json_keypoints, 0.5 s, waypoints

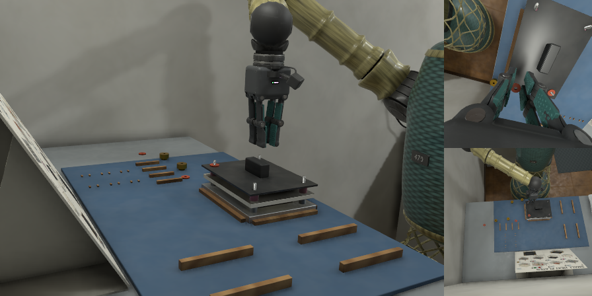R 625 26 125, 0 -1 -100, 98 20 0, 19. Base. Camera 990 931 342, -28 -93 -24, -96 28 3
{"arm": {"points": [624.8, 26.3, 245.3, 606.0, 21.7, 125.3, 644.2, 29.6, 125.3]}, "base": [0.0, 0.0, 0.000]}

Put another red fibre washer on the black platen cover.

{"arm": {"points": [617.8, 30.8, 232.8, 600.0, 27.2, 112.9, 634.5, 34.3, 112.8]}, "base": [0.1, 0.0, 0.000]}
